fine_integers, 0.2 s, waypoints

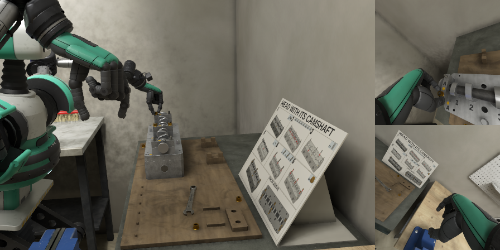R 347 -347 1215, 0 0 -100, 100 1 0, 30, tips 15 16 125, 15 78 126, 6 44 74, -10 40 66, -22 39 59. L 401 563 1012, 4 3 -100, -74 -67 -5, 7, tips 16 -31 125, 15 -61 125, 7 -45 63, -10 -42 56, -22 -42 51. Base. Camera 461 -945 1341, 5 97 -26, 100 -6 -5
34748,-34732,121483,22112,22281,-36,3024,1468,1553,12455,1500,7783,12570,620,4371,7387,-977,4016,6583,-2153,3925,5950,40103,56277,101228,-28268,12652,-341,733,1580,-3063,12459,1543,-6122,12509,660,-4468,6312,-982,-4215,5613,-2210,-4208,5069,0,0,0

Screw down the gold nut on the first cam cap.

34795,-34666,121574,22135,22215,-1,3038,1473,1559,12456,1501,7782,12568,613,4396,7412,-978,4018,6596,-2137,3925,5953,40172,56306,101317,-30865,717,-69,743,1572,-3044,12454,1549,-6227,12510,661,-4412,6927,-977,-3988,6278,-2118,-4005,5669,-10,-27,0
